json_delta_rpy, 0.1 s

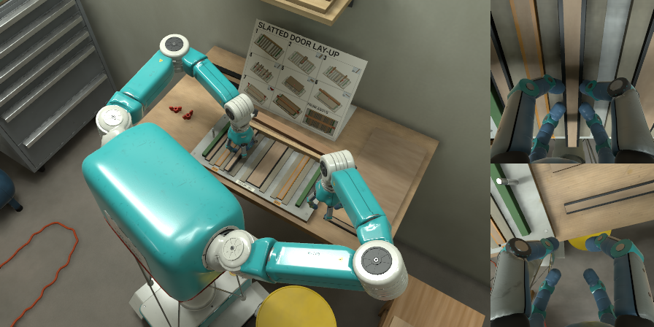R 362 -292 934, 0 -1 -100, -71 -70 1, 45, tips 0 -29 123, 29 0 123, 0 29 123, -29 0 123. L 367 77 843, 0 0 -100, 86 -51 0, 27, tips 0 20 121, 20 0 121, 0 -20 121, -21 0 121. Base. Camera -163 -552 2005, 36 41 -84, 73 -69 -3

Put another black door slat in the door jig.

{"left": {"position": {"x": 1.5, "y": 0.3, "z": -2.7}, "grip": 0.10}}
